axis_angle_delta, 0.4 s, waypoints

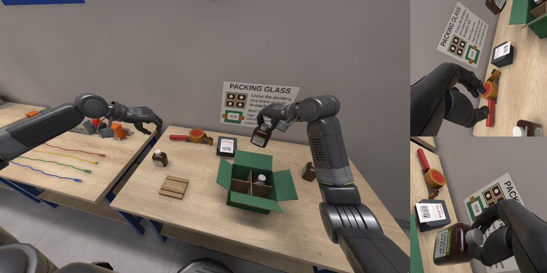R 603 -119 310, 34 -1 -94, 66 71 24, 25, tips 15 25 124, 23 65 125, 6 65 125, -10 43 56, -22 41 51. L 472 341 301, 34 1 -94, -58 79 -20, 22, tips 15 -28 124, 23 -65 126, 6 -65 125, -10 -41 66, -21 -40 59. Base. Head 13 40. Camera 76 21 656, 74 18 -64, 23 -97 0

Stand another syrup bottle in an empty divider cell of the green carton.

right position: -8.5 4.3 -0.2; rotation: 0.01 0.02 1.00 12.8; gripper: 1.1; thumb: 0.1 2.1 -0.6; index: -0.1 -1.1 -0.4; middle: 0.0 -1.1 -0.4; ring: 0.0 0.0 0.0; little: 0.0 0.0 0.0
left position: 0.1 0.1 0.0; rotation: 0.77 -0.63 0.10 0.1; gripper: 2.1; thumb: 0.0 0.0 0.0; index: 0.0 0.0 0.0; middle: 0.0 0.1 0.0; ring: 0.0 0.0 0.0; little: 0.0 0.0 0.0
base: -0.1 -0.1 0.0
head: -0.1 0.0
